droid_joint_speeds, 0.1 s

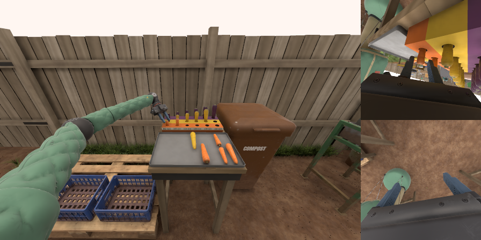R joints 35 126 -26 124 122 -85 13, 426 -605 294, 0 0 -100, 0 -100 0, 110. L joints 82 41 -78 64 -48 101 -96, 891 285 91, -43 -64 -64, 83 -56 0, 34. Torso joints 512. Base. Head 12 27. Camera 149 18 500, 87 19 -46, 21 -98 0

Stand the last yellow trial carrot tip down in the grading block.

[0.00, 0.00, 0.00, 0.00, 0.00, 0.00, 0.00, 0.00, 0.16, -0.11, -0.01, 0.13, -0.14, 0.19, -0.10, 0.69, 0.000, 0.000, 0.000, 0.00, 0.00, 0.00]
